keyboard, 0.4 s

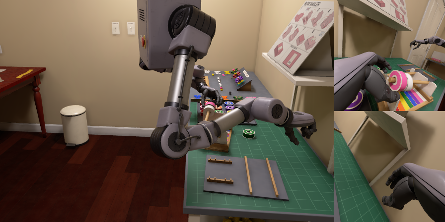R 463 453 870, 41 91 9, 80 -41 44, 30, tips 15 24 124, 22 69 125, 5 69 126, -11 40 66, -27 38 59. L 236 539 1423, -14 56 -82, -91 25 33, 65, tips 15 -7 124, 24 -87 126, 5 -87 126, -12 -42 57, -28 -40 52. Base. Camera 670, 0 38 93, 100 0 0

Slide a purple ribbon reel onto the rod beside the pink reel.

L> d15 f4 w24 i14 e1 l5 z8 ring 0 1 5 little 1 2 4
